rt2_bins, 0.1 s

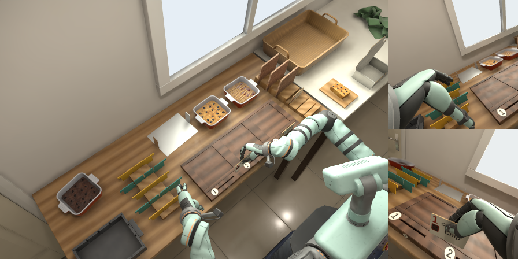R 555 102 106, 7 43 -90, 100 2 9, 0, tips 12 33 104, 16 43 105, 3 43 105. L 531 392 232, 16 -45 -88, -98 0 -17, 81, tips 13 10 103, 18 -89 104, 3 -89 105. Base. Camera 256 610 1217, 41 -34 -85, -64 -77 0

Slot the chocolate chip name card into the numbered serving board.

0 126 142 127 128 128 128 255 128 128 128 128 128 128 128 128 128 128 128 128 128 128 128 0 128 128 128 128 128 128 128 128 128 128 128 128
